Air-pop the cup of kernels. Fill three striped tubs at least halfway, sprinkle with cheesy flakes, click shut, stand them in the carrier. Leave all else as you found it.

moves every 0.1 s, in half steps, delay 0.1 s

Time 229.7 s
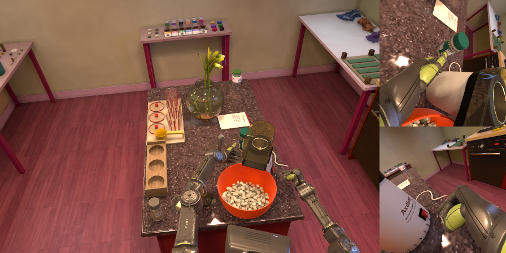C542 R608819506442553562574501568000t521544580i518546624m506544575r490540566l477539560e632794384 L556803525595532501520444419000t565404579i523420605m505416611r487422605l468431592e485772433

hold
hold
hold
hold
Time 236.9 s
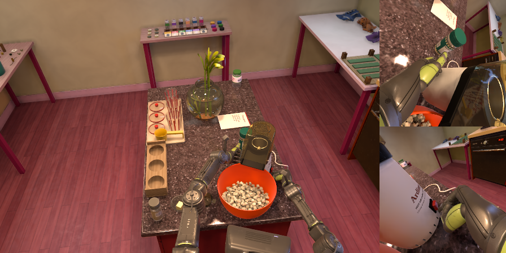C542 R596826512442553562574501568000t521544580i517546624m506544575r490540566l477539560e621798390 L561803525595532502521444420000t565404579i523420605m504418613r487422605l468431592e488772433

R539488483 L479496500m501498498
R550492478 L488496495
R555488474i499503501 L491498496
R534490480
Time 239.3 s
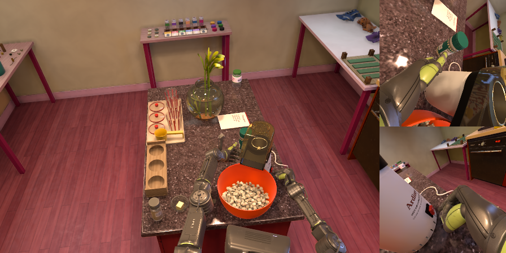C542 R600824511444553563575501566000t521544580i518547624m506544575r490540566l477539560e623797389 L557804527595532500519444419000t565404579i523420605m505416612r487422605l468431592e497771432

hold
L498496494502498501500e478504502
R498498494e499494504 L502496491505496503500e454508507
L501498489505494503500
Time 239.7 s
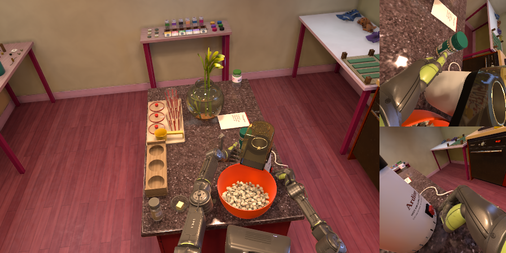C542 R600824511444553563575501566000t521544580i518547624m506544575r490540566l477539560e623798389 L558803527595532500519445419000t565404579i523420605m505416612r487422605l468431592e495771432

R497494497502500499500 L502492491507496502500
R491502498 L507500490
R486498502 L513496488
R480496504 L518494482
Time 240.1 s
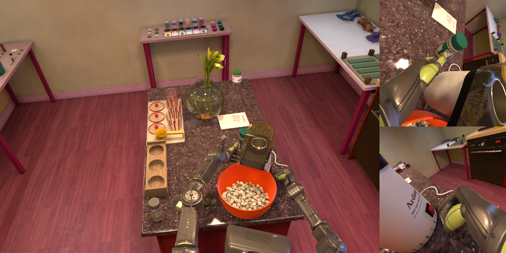C542 R599824511444553563575501566000t521544580i518547624m506544575r490540566l477539560e623797389 L559804526594534504522448418000t565404579i523420605m505416612r487422605l468431592e487772433

R478496502 L515496481
R477498500 L517496479
R475498499 L517496479
R468500499 L522496475
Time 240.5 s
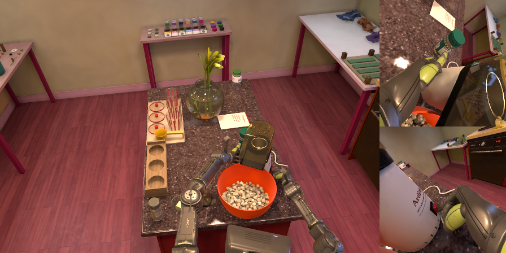C542 R596824512444554564576501565000t521544580i517548625m506544575r490540566l477539560e621798390 L562804524594535504523448418000t565404579i523420605m505414611r487422605l468431592e485771433

R465502500 L526500474499502498500m499504500
R465506502i500497499 L528500475m499506501
R465508502 L527502478m499506502
R469510500i501494498 L524504481m499506503
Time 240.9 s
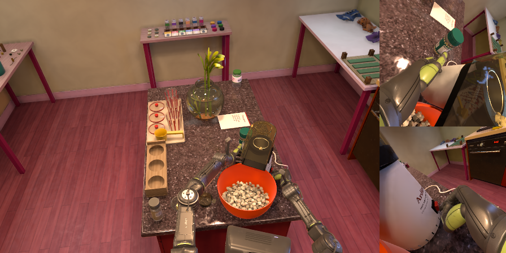C542 R595825511446554564577500564000t521544580i516553626m506544575r490540566l477539560e620799390 L564803522593535506525449417000t565404579i523420605m505413608r487422605l468431592e482770433

R469510500i501493498 L520506484m499506504
R471510500 L518504484
R475508499i501492497 L515504485m499503505
R483502499i501491497 L498504499m499502505
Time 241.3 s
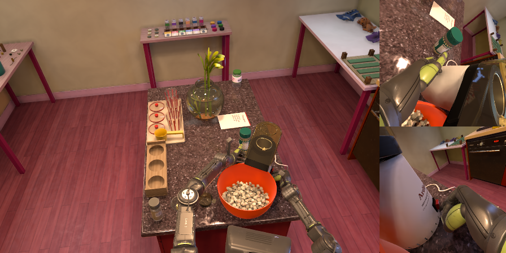C542 R595827511445554564577501564000t521544580i516553626m506544575r490540566l477539560e619800389 L565803521593535506524449417000t565404579i523420605m505418609r487422605l468431592e482770433

R496492499i502490497 L479506512m499501505
R512482497 L469502517m499499503
R524484491i501496498 L466496514m500499501
R534490486i500501500 L473496506m501498499
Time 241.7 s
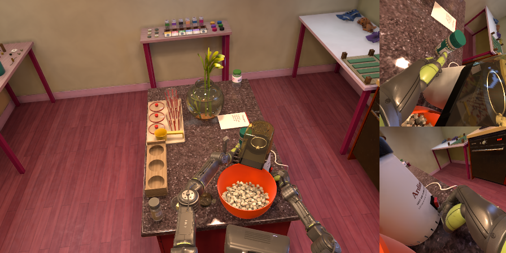C542 R594827511444553563575501566000t521544580i518544623m506544575r490540566l477539560e620800389 L560804524594534504523448418000t565404579i523420605m504419614r487422605l468431592e484772433

R539492485i499503501e527486492 L480496502m501498498
R548490478i499506502 L485498500m501498497
R555488474 L489498499m500499498
R536490480i500501501
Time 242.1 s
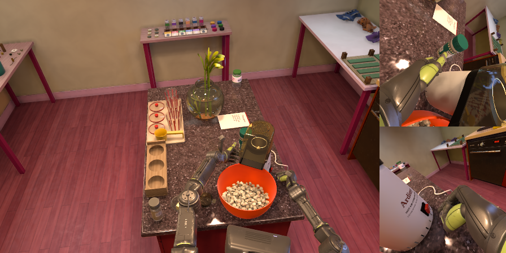C542 R603825509444553563575501566000t521544580i518546624m506544575r490540566l477539560e627798386 L556804526594534504522448418000t565404579i523420605m505417612r487422605l468431592e484772433

Ri500499500 L498496494
hold
Ri500501500
hold
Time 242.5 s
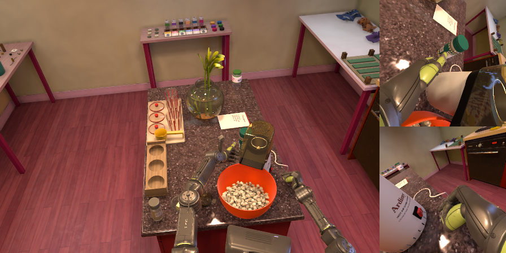C542 R608824506444553563575501566000t521544580i518546624m506544575r490540566l477539560e630797384 L556804527594534504522448418000t565404579i523420605m505416611r487422605l468431592e484772433

hold
Ri500499500 L498496494
Ri500498500 L499496496
R499498496
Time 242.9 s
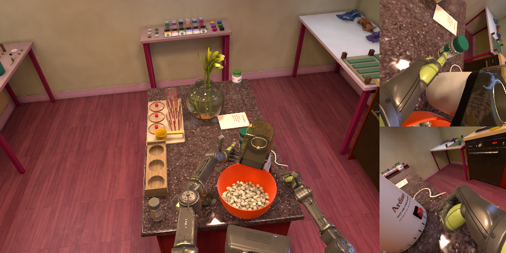C542 R607824506444553563575501566000t521544580i518548624m506544575r490540566l477539560e630797384 L555804527594534504522448418000t565404579i523420605m505416611r487422605l468431592e484772433

Ri500501500
hold
Ri500502501
R499494490500496500500 L495492495
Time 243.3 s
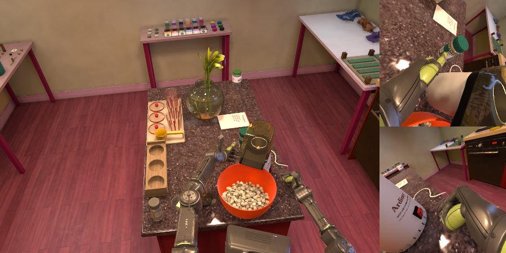C542 R607824506444553563575501566000t521544580i518546624m506544575r490540566l477539560e630797384 L556804527594534504522448418000t565404579i523420605m505416611r487422605l468431592e485772433

R498486478501492498500 L486480502
R498472457503484497500 L474464505
R496462435505472495500 L462448506502502501500
R496454420504466493500 L454448498507508502500
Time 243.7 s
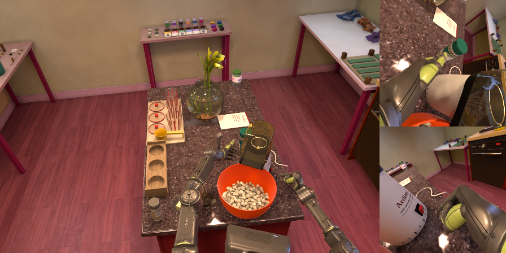C542 R607822502441554560571499571000t521544580i518547624m506544575r490540566l477539560e635796380 L553800529594534504522448418000t565404579i523420605m505416611r487422605l468431592e485770433

R494450412504462493500e572438444 L458458483513516503500
R493448410504462493500e566428446 L460472468518522503500
R493446410506462492500e555434445 L461480459520526505500e424504495
R492448411504460493500e542454444 L462486455523528506500e431506490
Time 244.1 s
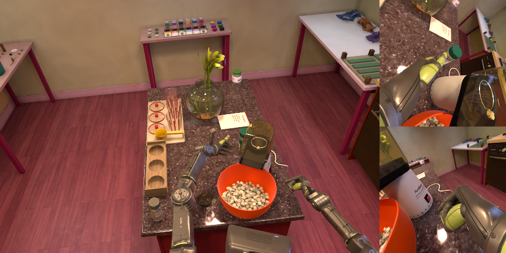C542 R606812483430556545550493586000t521544580i518547624m506544575r490540566l477539560e651785367 L544791526593536497514456411000t565404579i523420605m505416611r487422605l468431592e475768433

R492448411504460493500 L464484454524528506500
R490448412506460492500 L467486455523528506500
R492448411506460492500 L467486455523528506500
R492446411504460493500 L469484455523528506500
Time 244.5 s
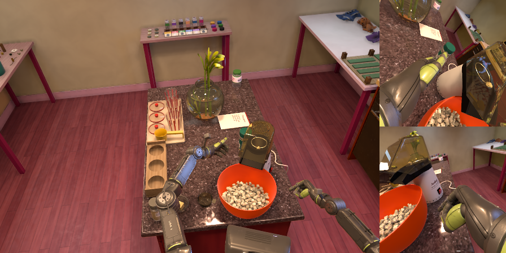C542 R605802464424559526523487596000t521544580i518547624m506544575r490540566l477539560e659779355 L536789517589542485497472404000t565404579i523420605m505416611r487422605l468431592e459770431

R490446412504460493500 L467486455523528506500
R490448413504462493500 L467486455520528505500
R492448413504462493500 L467486455520528505500
R490448413505460495500 L469486455523528506500
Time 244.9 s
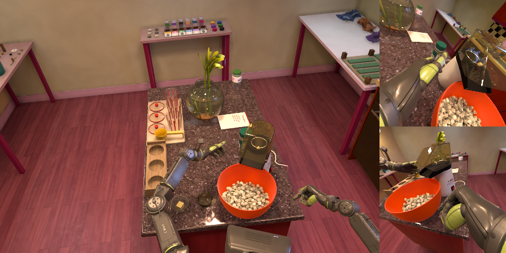C542 R603792444423563507495483598000t521544580i518547624m506544575r490540566l477539560e662777345 L529787507583550474477488403000t565404579i523420605m505416611r487422605l468431592e450772427

R491448415505462495500e508480477 L469486455523528506500e471496485
R493456429505468495500 L467484455523528506500e473498487
R494468448503476495500 L467484455523528506500e475498486
R496480470501486498500 L469486455521528507500e477498486
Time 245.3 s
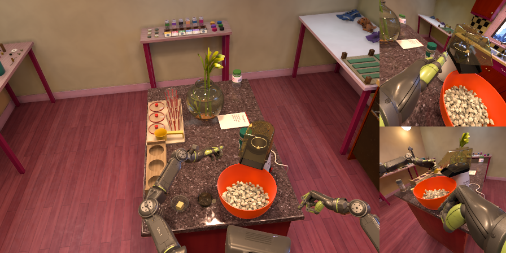C542 R601782426427567490468480593000t521544580i518547624m506544575r490540566l477539560e664773338 L522784497574558467458502409000t565404579i523420605m505416611r487422605l468431592e442772424

R499490488 L469486455521528507500
R499496496500498500500 L469486455523528506500
L469486455523528506500
L468486453521528507500
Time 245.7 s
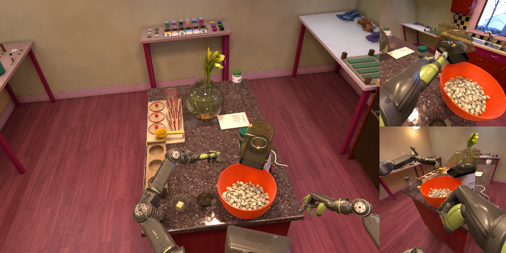C542 R601780422429568485462480590000t521544580i518547624m506544575r490540566l477539560e664773337 L515782488564568463440514422000t565404579i523420605m505416611r487422605l468431592e437772420

L470486454520526505500
L475488463518522503500
L482490474511516503500
L491494484505510503500
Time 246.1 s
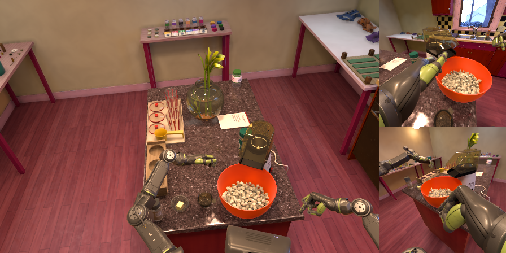C542 R601780422429568485462480590000t521544580i518547624m506544575r490540566l477539560e664773338 L508780479554576463426523437000t565404579i523420605m505416611r487422605l468431592e432772417

L496496493502504501500
hold
hold
hold
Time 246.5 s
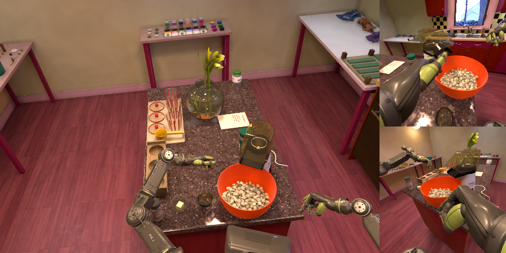C542 R601780422429568485462480590000t521544580i518547624m506544575r490540566l477539560e664773338 L507780477551577463423523441000t565404579i523420605m505416611r487422605l468431592e432771417

hold
L502498499
hold
L500498500
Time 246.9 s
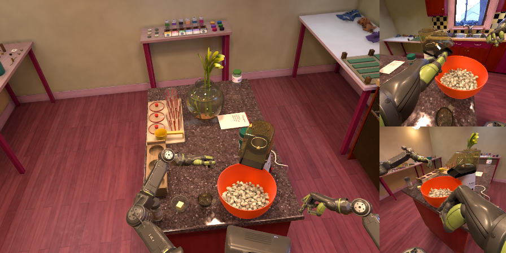C542 R601780422429568485462480590000t521544580i518547624m506544575r490540566l477539560e664773338 L507780477552577463423523441000t565404579i523420605m505416611r487422605l468431592e432771417

hold
L499498498
hold
Lt502503502i500499502
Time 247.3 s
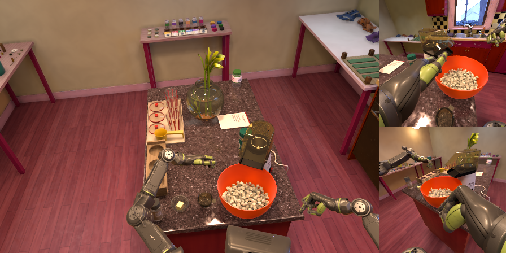C542 R601780422429568485462480590000t521544580i518547624m506544575r490540566l477539560e664773338 L507780477552577463423523441000t565404579i523420605m505416611r487422605l468431592e432771417

Lt511520514i499494512m500497504r500498502
Lt507551533i499485519m500490509r500492509l501495506
Lt480579542i498475514m500485511r501482514l503483513
Lt443586531i499483507m499485509r501480513l503470511
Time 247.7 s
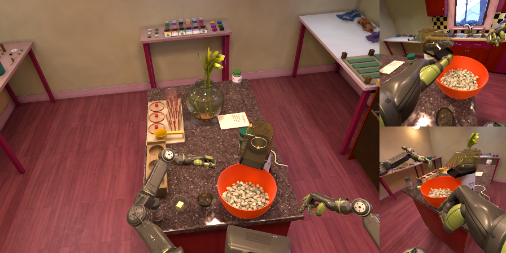C542 R601780422429568485462480590000t521544580i518547624m506544575r490540566l477539560e664773338 L507780477552577463423523441000t575424593i522412618m505412616r487419609l468430593e432771417

Lt449560514r501484507l503473504
Lt465533499m500493502l502486499
Lt487513497m500496501r500494500
Lt493505498l501498499
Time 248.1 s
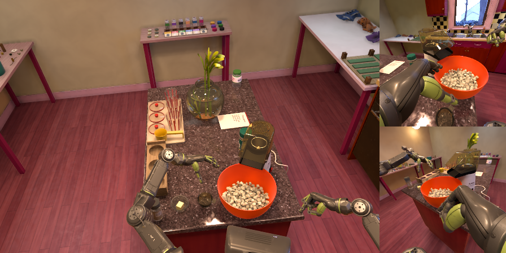C542 R601780422429568485462480590000t521544580i518547624m506544575r490540566l477539560e664773338 L507780477552577463423523441096t522507625i521394624m504396625r488397622l471398603e432771417

hold
L501498498502502501500t498488501i500514501m500513500r500512500l500507504
L501498498504506501500t500485501l500508504
L505500496509512502500t500486501i500513500m500512500r500512500l500508504
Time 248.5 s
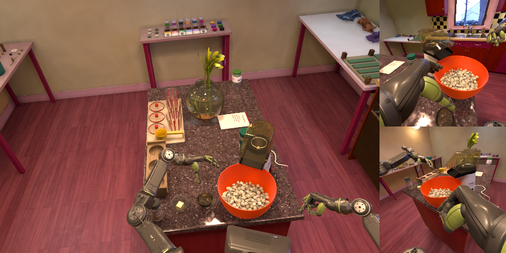C542 R601780422429568485462480590000t521544580i518547624m506544575r490540566l477539560e664773338 L507780477551578463422523442096t515511623i521398625m504396625r487396622l472398603e432771417

L507500496516520504500i500510500m500512500r500512500l500512503
L509500495523526506500i500512500m500512500r500512500l500512502
L511500495523528506500t500498498i500512500m500512500r500512500l500512501
L511502495523528506500t500491500i500511500m500512500r500512500l500511500
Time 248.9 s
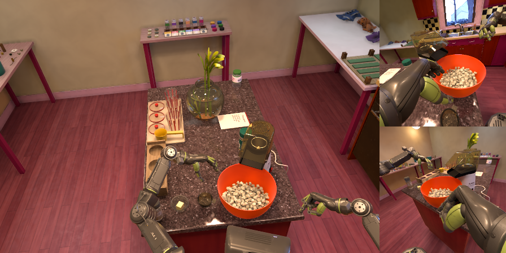C542 R601780422429568485462480590000t521544580i518547624m506544575r490540566l477539560e664773338 L508780477544583465414527456066t515496625i521416626m504414625r488414622l472414609e436771420

L509500495523528506500t500488500i500505500m500512500r500512500l500509500
L509500495523526506500t500489500i500505500m500505500r500505500l500504500
L509502495523526506500t500490500i500504500m500504500r500504500l500503500e523484514
L509502495523528508500t500497500r500502500
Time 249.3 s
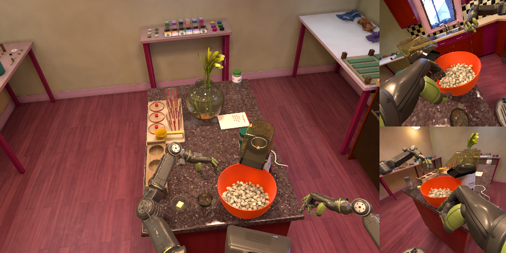C542 R601780422429568485462480590000t521544580i518547624m506544575r490540566l477539560e664773338 L510781477534590472406528479043t515485625i521426626m504428625r488427622l472426609e442770424

L510500493523528508500t501484497i499510498m500507499
L510500493523528506500t500497500i500502500m500501500
L509502495523528506500t501483496i500508498m500504499
L509504495523528506500t499503501i500496501m500498501
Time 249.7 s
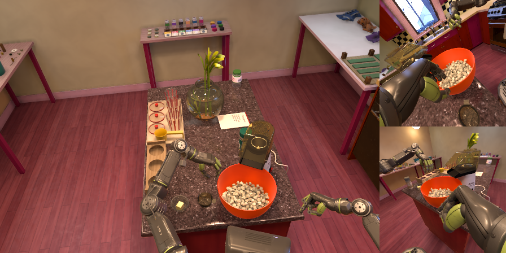C542 R601780422429568485462480590000t521544580i518547624m506544575r490540566l477539560e664773338 L512782477524595482403525504025t516473623i521434625m504432625r488429622l472427609e447767426

L509506493520526505500
L509516493516520504500
L509528493511512503500m500499500
L505532495507506502500
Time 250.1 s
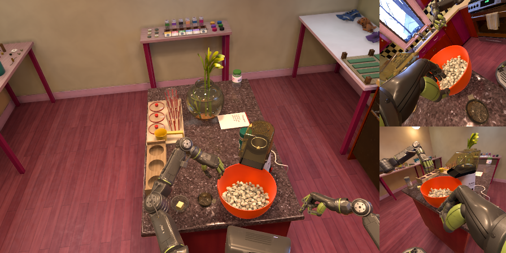C542 R601780422429568485462480590000t521544580i518547624m506544575r490540566l477539560e664773338 L514784476518598493405519526030t515475624i521431625m504430626r488429622l472427609e450766428

L503524497
L501516498
hold
hold
